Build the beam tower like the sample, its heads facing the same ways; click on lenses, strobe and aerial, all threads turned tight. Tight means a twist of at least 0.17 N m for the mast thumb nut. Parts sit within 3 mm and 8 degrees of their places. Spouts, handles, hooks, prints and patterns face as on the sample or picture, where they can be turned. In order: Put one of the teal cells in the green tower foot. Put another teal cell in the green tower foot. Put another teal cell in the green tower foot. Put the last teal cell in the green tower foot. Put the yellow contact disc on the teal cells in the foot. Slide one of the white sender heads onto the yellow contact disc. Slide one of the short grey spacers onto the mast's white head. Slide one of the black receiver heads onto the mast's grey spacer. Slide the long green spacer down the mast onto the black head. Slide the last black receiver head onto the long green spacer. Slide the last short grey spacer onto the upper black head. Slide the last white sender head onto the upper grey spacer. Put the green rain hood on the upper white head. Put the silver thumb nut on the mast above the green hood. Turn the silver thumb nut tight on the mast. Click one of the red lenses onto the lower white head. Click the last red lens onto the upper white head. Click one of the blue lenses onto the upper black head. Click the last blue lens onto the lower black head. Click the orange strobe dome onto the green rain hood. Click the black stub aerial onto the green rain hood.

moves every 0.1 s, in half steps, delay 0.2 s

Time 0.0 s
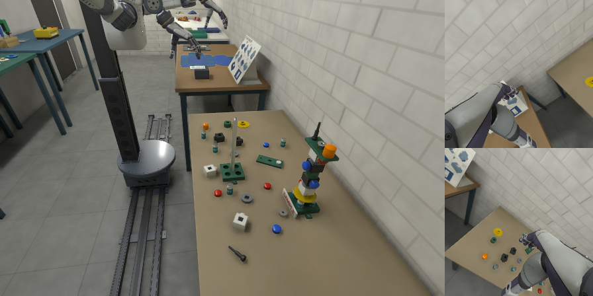C536 R461563512500600500599500516096t515488623i521606624m504606625r487607622l472604602e361489490 L491548621500600500401500484096t515512623i521394624m504394625r487393622l472396602e442518695

hold
B500498499
B500493497
B500487494
B500480490
B500473487
B501466484
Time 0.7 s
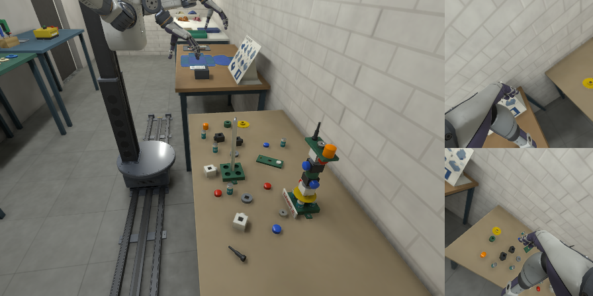C536 R460562508500600500599500515096t515488623i521606624m504606625r487607622l472604602e360489487 L492548616500600500401500485096t515512623i521394624m504394625r487393622l472396602e443518692

B501461482
B501455479
B503450476
B505445474
B505442473
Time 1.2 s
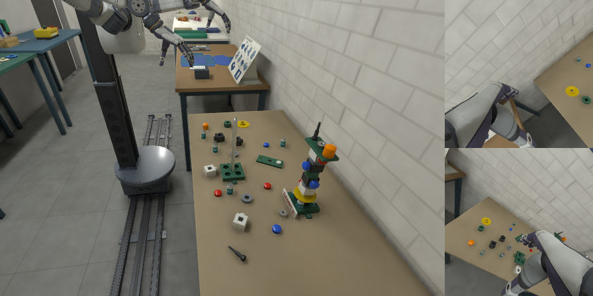C536 R456562480500600500600500508096t515488623i521606624m504606625r487607622l472604602e355489468 L495548586500600500400500492096t515512623i521394624m504394625r487393622l472396602e451518667

B506437471
B509434469
B511432467
B513431467
B515430467
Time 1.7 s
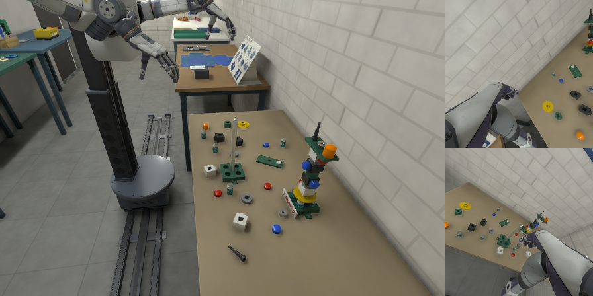C536 R449562436500600500600500497096t515488623i521606624m504606625r487607622l472604602e347489436 L499548537500600500400500503096t515512623i521394624m504394625r487393622l472396602e464518623

B516430467
B518430466
B520433467
B521435468
B521438469
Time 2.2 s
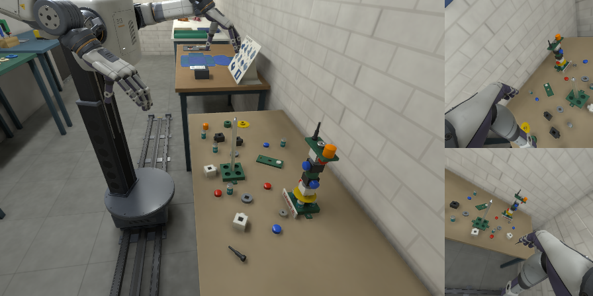C536 R439562386500600500599500484096t515488623i521606624m504606625r487607622l472604602e338489401 L502548480500600500401500516096t515512623i521394624m504394625r487393622l472396602e478518571

B522441471
B522445473
B522450474
B521455476
B519459479
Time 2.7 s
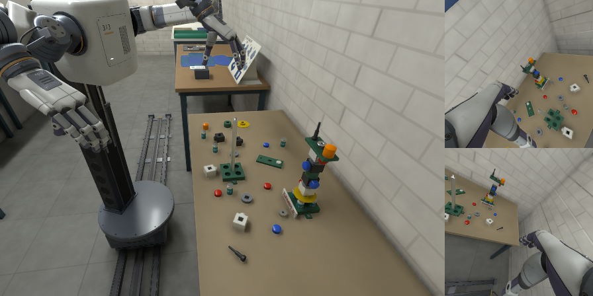C536 R430563345500600500596500473096t515488623i521606624m504606625r487607622l472604602e330489370 L503548431500600500404500527096t515512623i521394624m504394625r487393622l472396602e489518523

B517464482
B515470484
B513477487
B510483490
B507488493
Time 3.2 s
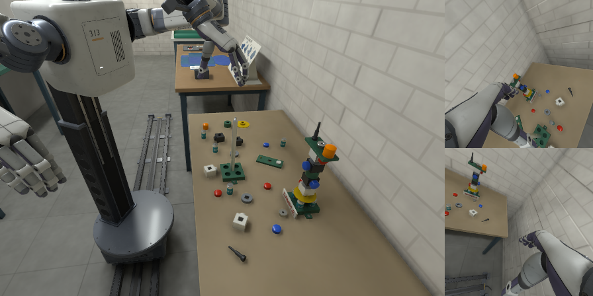C536 R423563319500600500594500466096t515488623i521606624m504606625r487607622l472604602e325489350 L502548399500600500406500534096t515512623i521394624m504394625r487393622l472396602e495518490

B504493496
hold
hold
hold
hold
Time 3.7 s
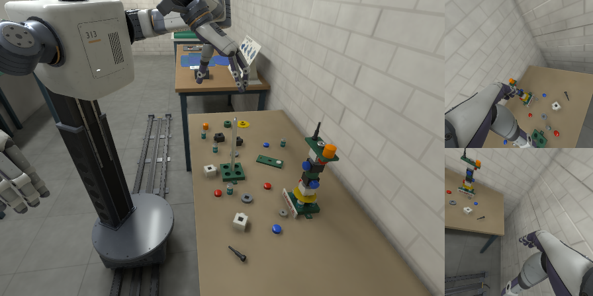C536 R421563313500600500594500465096t515488623i521606624m504606625r487607622l472604602e324489345 L502548392500600500407500536096t515512623i521394624m504394625r487393622l472396602e497518481

hold
hold
hold
hold
hold
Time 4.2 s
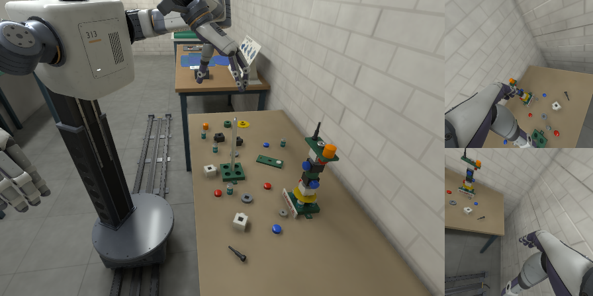C536 R422563314500600500594500465096t515488623i521606624m504606625r487607622l472604602e324489345 L502548392500600500407500536096t515512623i521394624m504394625r487393622l472396602e497518481

hold
R500510500e500510500 L500510500e500510500
R500528500e500528500 L500528500e500528500
R500544500e500542500 L500544500e500542500
R501548499e500546500 L501548499e500546500
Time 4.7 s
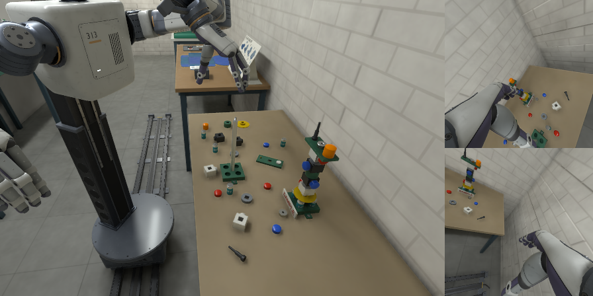C536 R421564314500600500593500465096t515488623i521606624m504606625r487607622l472604602e324489345 L502550393500600500407500536096t515512623i521394624m504394625r487393622l472396602e497519481

R501544499e500546500 L501542499e500544500
R500532500e499536501 L500530500e500534500
hold
L499502501
hold
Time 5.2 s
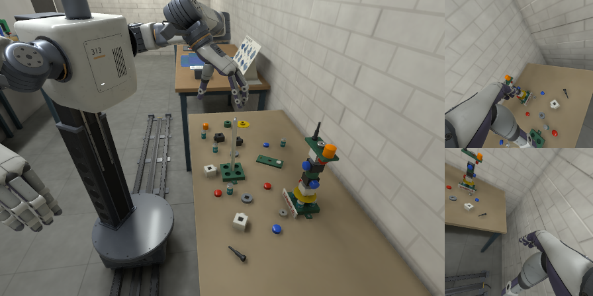C536 R422574314500600500594500465096t515488623i521606624m504606625r487607622l472604602e324500345 L502560392500600500407500536096t515512623i521394624m504394625r487393622l472396602e497530481

hold
hold
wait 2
L502504504497502503500
L505508510496502507500e506520514
L511512515494504513500e510536522
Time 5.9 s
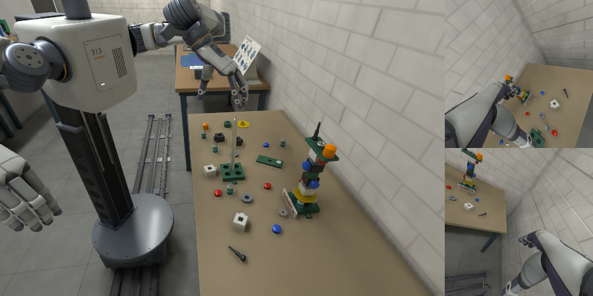C536 R421574314500600500594500465096t515488623i521606624m504606625r487607622l472604602e324500345 L502560393500600500407500536096t515512623i521394624m504394625r487393622l472396602e497530481

L515516522491506516500e512548532
L522518533488506519500e512558546
Re499502499 L526522545486506522500e512570559
L533526556481504524500e507578570
L540530566480504522500e499588579
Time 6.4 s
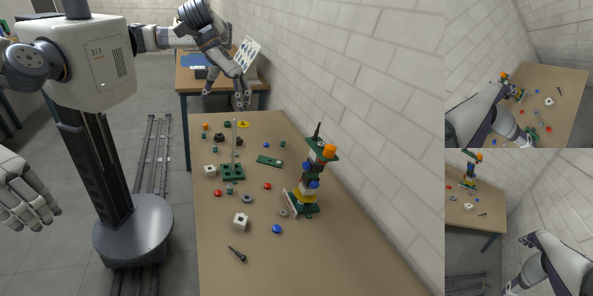C536 R422574314500600500594500465096t515488623i521606624m504606625r487607622l472604602e324501345 L505563397489599494408492539096t515512623i521394624m504394625r487393622l472396602e500540488

L547534580480502519500e489594587
L549536592480500517500e480590595
L550540606481496512500e469584604
L550540618482494508500e458578607
L548540626485494502500e449566608
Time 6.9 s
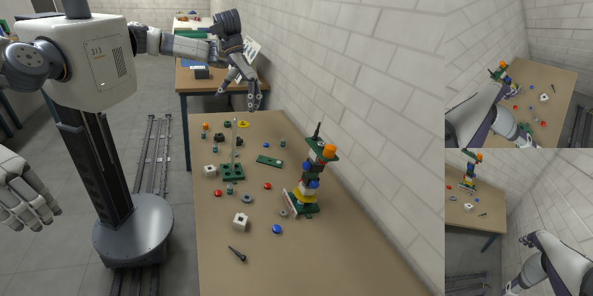C536 R422574314500600500594500465096t515488623i521606624m504606625r487607622l472604602e324501345 L515571415470593477412482544096t515512623i521394624m504394625r487393622l472396602e499562510

L542538632489492498500e442554606
L534534633494492495500e436540604
L527528632498492490500e434524597
L518522626502492489500e434514588
L513514617505494486500e438504578
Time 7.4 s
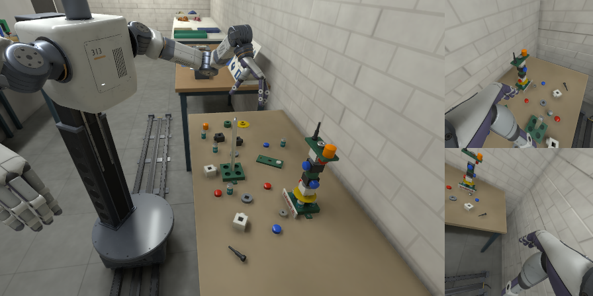C536 R422574314500600500594500465096t515488623i521606624m504606625r487607622l472604602e324501345 L527580447471589464410487541096t515512623i521394624m504394625r487393622l472396602e485578537

L507506603508496485500e445494567
L503502589509496487500e452488559
L500498572511498488500e461486546
L499498555509500490500
L499496540507500493500
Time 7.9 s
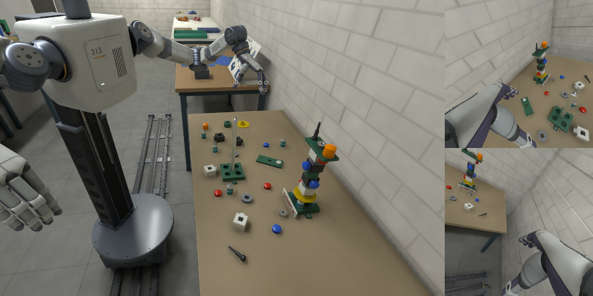C536 R421574314500600500594500465096t515488623i521606624m504606625r487607622l472604602e324501345 L530584476484593467407496536096t515512623i521394624m504394625r487393622l472396602e469579558

L500496527507500495500
L501498514
hold
hold
hold
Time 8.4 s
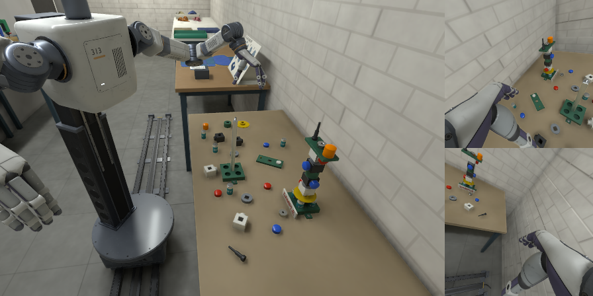C536 R421574314500600500593500465096t515488623i521606624m504606625r487607622l472604602e324501345 L530583486490596473406500535096t515512623i521394624m504394625r487393622l472396602e464575564

hold
R503504503
R507510507501496501500
R512516511503492503500
R518524516504490504500e513524471
R524532521507490504500e515534462
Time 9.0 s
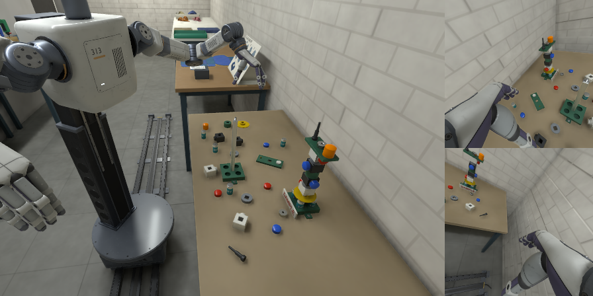C536 R422576315499600501594501466096t515488623i521606624m504606625r487607622l472604602e324501344 L530583486489596473406500535096t515512623i521394624m504394625r487393622l472396602e464575564

R528538525509486505500e522542455
R531542531509484505500e527546452
R536546538509482505500e530554449
R539548546509480505500e537562447 L500500500
R542552552510478507500e544572445
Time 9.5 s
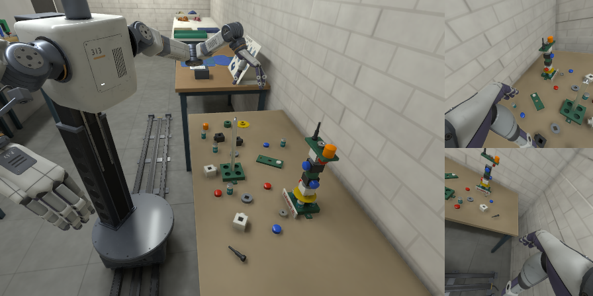C536 R429585321495600507597507478096t515488623i521606624m504606625r487607622l472604602e329510334 L530583486489596473406500535096t515512623i521394624m504394625r487393622l472396602e464575564

R544554556512478505500e547580448
R544554561510478504500e550586453
R546550568509476502500
R546550574510476501500
R548546575510478501500
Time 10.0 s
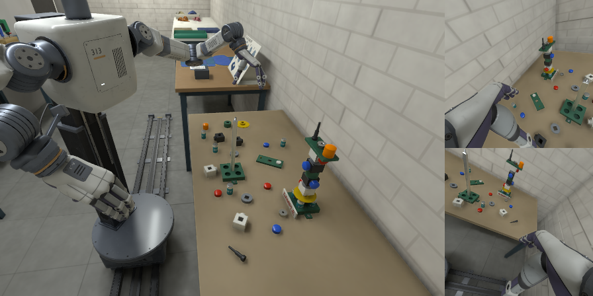C536 R440598336488598514599512498096t515488623i521606624m504606625r487607622l472604602e340529320 L530583486489596473406500535096t515512623i521394624m504394625r487393622l472396602e464575564

R547544580510480501500
R546538584510480498500
R544534585510482498500e567604501
R541528583510484498500e566602511
R538524583511486497500e562602521
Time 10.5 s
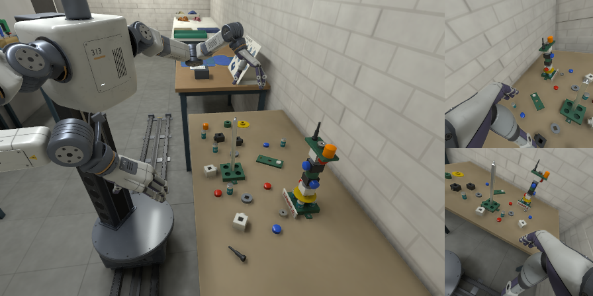C536 R452609357485597520598512519096t515488623i521606624m504606625r487607622l472604602e357555314 L530583486489596473406500535096t515512623i521394624m504394625r487393622l472396602e464575564

R537518582510486495500e559596527
R534514579510488495500e557586532
R532508575510490495500e554580538
R528504571508494497500e549574541
R525502565508494497500e545566543
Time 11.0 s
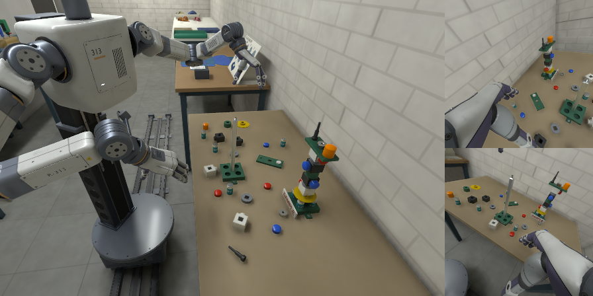C536 R462614378484595527595507531096t515488623i521606624m504606625r487607622l472604602e373581319 L530583486489596473406500535096t515512623i521394624m504394625r487393622l472396602e464575564

R523500558507496495500e538556542
R518498551507496495500e532548539
R514496545505498497500e527540535
R512496535504498498500e521532530
R508498526504498498500e517524523
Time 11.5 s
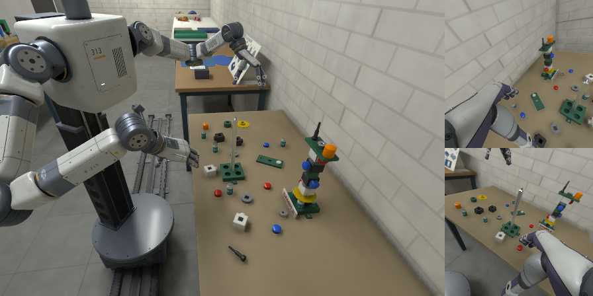C536 R468615394486593533593502536096t515488623i521606624m504606625r487607622l472604602e384597330 L530583486489596473406500535096t515512623i521394624m504394625r487393622l472396602e464575564

R505498518e511516515
Re506508508
R500498503
R500500500
hold
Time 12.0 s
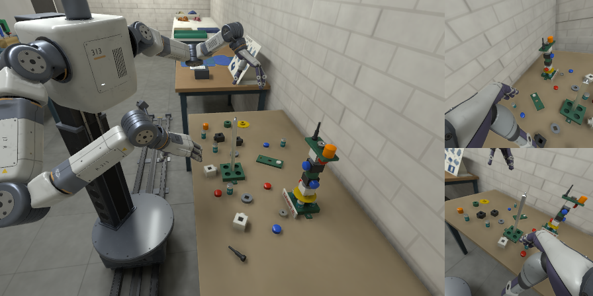C536 R469614399486593535593500537096t515488623i521606624m504606625r487607622l472604602e388602335 L530583486489596473406500535096t515512623i521394624m504394625r487393622l472396602e464575564

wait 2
Rm500497500
Ri498500500m500480498r500487501l500497502
Ri496500500m501453483r500460494l502476507
Ri495500500m502444459r502439468l506444494
Rm502460454r503448451l507439465
Ri498500500m501484467r502475452l504461454
Rm501497486r501495473l502490464
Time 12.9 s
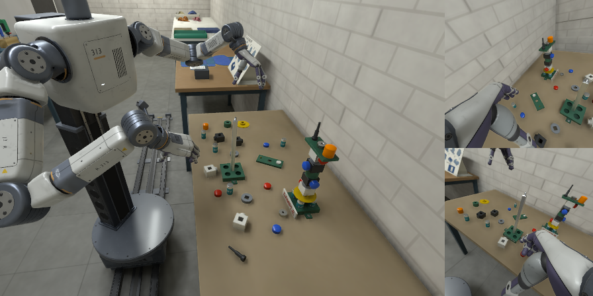C536 R470614399486593535593500537080t515488623i517606624m505560608r487565614l474577609e388602335 L530583486489596473406500535096t515512623i521394624m504394625r487393622l472396602e464575564

Rl500500488
Rl501500498
Rm500500499l501500498 Lm500503500
Rl500501497 Li498500500m500520498r500513502l500503502
Rl500501497 Li496500500m500547483r500540494l502524507
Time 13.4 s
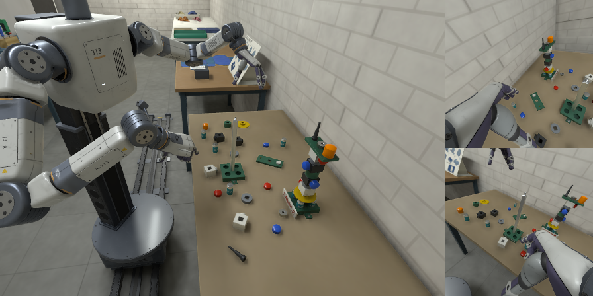C536 R470614399486593535593500537072t515488623i516605624m506544575r490540567l479538563e388602335 L530583486489596473406500535096t515512623i521394624m504394625r487393622l472396602e464575564

Li495500500m502556459r502561468l506556494
Lm502540454r503552450l507561465
Li498500500m502516467r502525454l504539454
Lr501505474l502510464
Lm500501495l500500488
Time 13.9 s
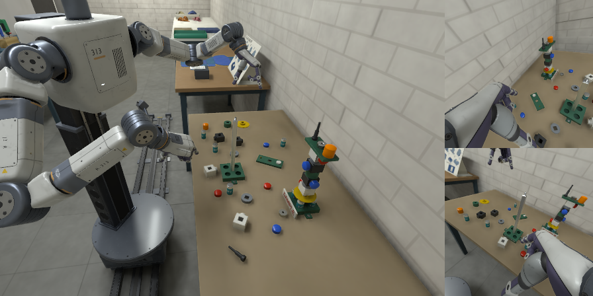C536 R470614399486593535593500537072t515488623i516605624m506544574r490540566l479539560e388602335 L530583486489596473406500535071t515512623i516396624m506455583r490459584l478459585e464575564

R501500501t500502501i500498501 Lt500498501i500502501m500500498r500500496l501499494
R505504512501502501500t500512501i500489501 Lt500488501i500511501m500500499
R511510529 Lr500500499
R518518551504504501500t500513501i499486501 Lt500487501i500514501
R526524569506508500500i499487500 Li499511500
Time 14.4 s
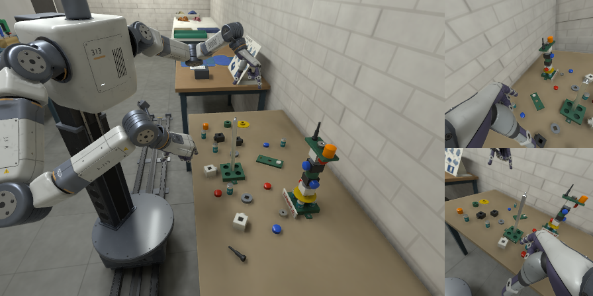C536 R470615401486593535593500536063t515493624i516598625m506544574r490540566l479539560e389603336 L530583486489596473406500535063t515507624i516402625m506456574r490460566l479461560e464575564

R533530583507510501500t500506498i500487500 Lt500495498i500506500
R535534593507510501500t500509500i500489500 Li500504500
R536534597507510501500t500511500 Lt500496500i500502500
R536534597507510501500t500512500i500495500 Li500503500
R536534597507510501500t500509500i500495500 Lt500491501i500509500m500500499r500500499l500500499
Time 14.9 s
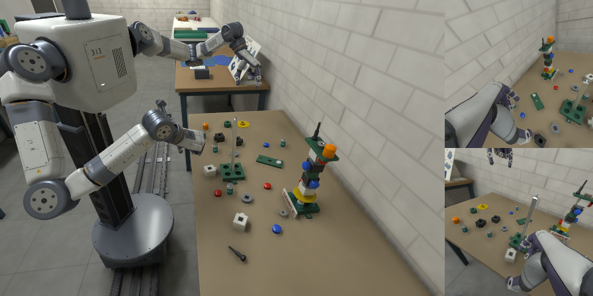C536 R478622421488590541596499530039t515508625i515579625m506544574r490540566l479539560e397611348 L530583486489596473406500535044t515494624i515414625m506456574r490460566l479461559e464575564

R535534596507510501500t500501499i501494499r500500499 Lt500499500i500501500m500500501r500499500l500500501
R535534596507512501500t500499500i500499500r500500499 Lt500499500i500498500m500500501r500500501l500500501
R536534597507512501500t500502500i500496500 Lm500500501r500500501
R535536596507510501500t501512498i501490498m500500498r500500498l500500498
R536536594507510501500t500501500i500499500m500499500r500500501l501500500
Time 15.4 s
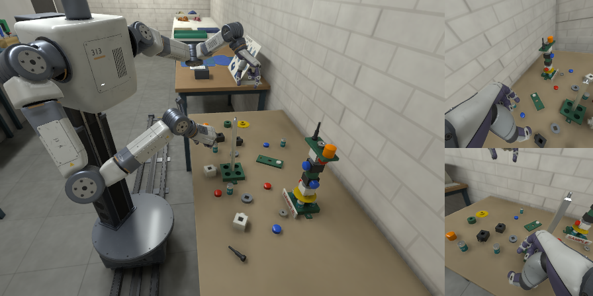C536 R488630446490587548598500521028t515516624i515574625m506544574r490540566l479539560e406619368 L530583486489596473406500535038t515490625i515417625m506456575r490460566l479461560e464575564

R533536589507510501500t499500500i500504500m500500501r500500501
R530534581507510501500t499496501i499507501l500500501e518500564
R520536556e519494530
R510538528503504500500e515490498
R503528505e508494485
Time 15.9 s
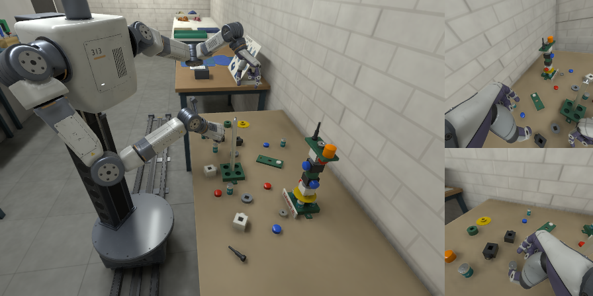C536 R496639469493584554599500513024t515520624i515574625m506544574r490540566l479539560e412621389 L530583486489596473406500535039t515490625i515416625m506456575r490460567l479461560e464575564

R501512499e504498490
hold
hold
hold
hold
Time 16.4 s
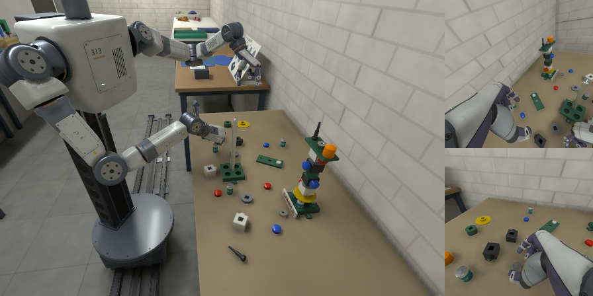C536 R497644471494584555599500512025t515519624i515574625m506544575r490540566l478539560e414620388 L530583486489596473406500535039t515490625i515416625m506456575r490460567l479461560e464575564

R500512497499502499500
R500526494499504499500
R500538497
R501540499t500506500i500496500
R500534500
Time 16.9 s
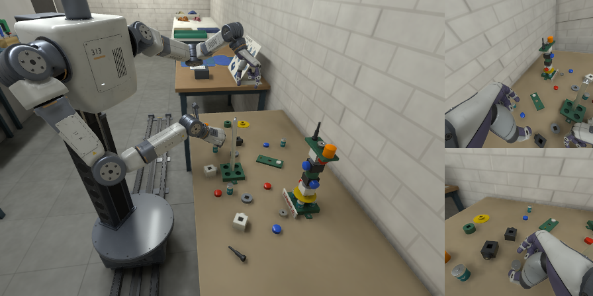C536 R497647471495584554600500510025t515519624i515574625m506544575r490540566l478539560e413620388 L530583486489596473406500535039t515490625i515416625m506456575r490460567l479461560e464575564

R500524500i500496500
R500514500t500505500i500496500
Rt500504500i500496500
Rt500504500i500496500
Rt500504500i500496500
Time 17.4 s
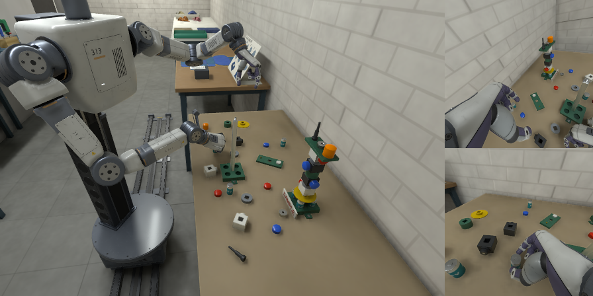C536 R497654471495584554600500510015t515526624i515569625m506544575r490540566l478539560e412621389 L530583486489596473406500535039t515490625i515416625m506456575r490460567l479461560e464575564

Rt500504500i500496500
Rt500499500i500498500
Rt501507498i501493498m500500499r500500499l501500499
R500496500t501515495i502485495m500500497r500500497l501500497
R500480500t502522493i503480493
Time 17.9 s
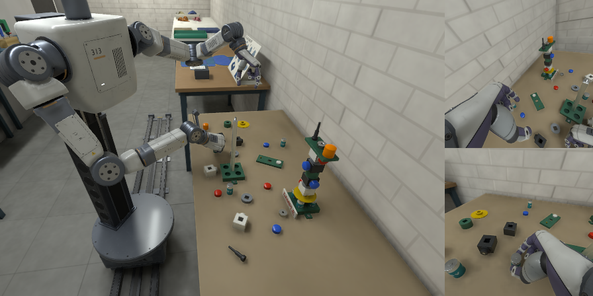C536 R497654471495584554600499510011t515529625i515566626m506544575r490540566l478539560e411621389 L530583486489596473406500535039t515490625i515416625m506456575r490460567l479461560e464575564

R500460500t502521493m500500497r500500497
R498438496500504500500m500500497r500500497l501500497
R498424487499506501500m500500497
R497438452499508501500m500500497r500500497
R495466415500510500500m500500497r500500497l500500498e484498440
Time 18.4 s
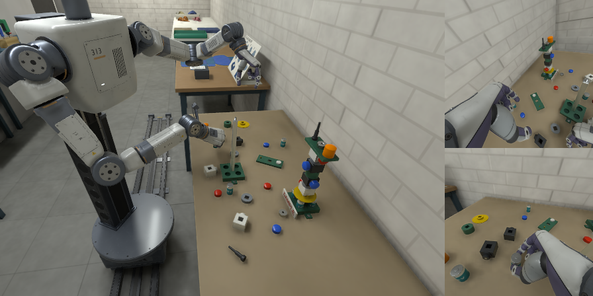C536 R497645470496584554600500508008t515531624i516564625m506544570r490540562l479539556e412621389 L530583486489596473406500535039t515490625i515416625m506456575r490460567l479461560e464575564

R493490394500510500500
R494502390500508500500i503480493m500500497r500501498l500501498
R498508391501508501500
R509510395501510501500m500500497r500501498
R530510403500510500500
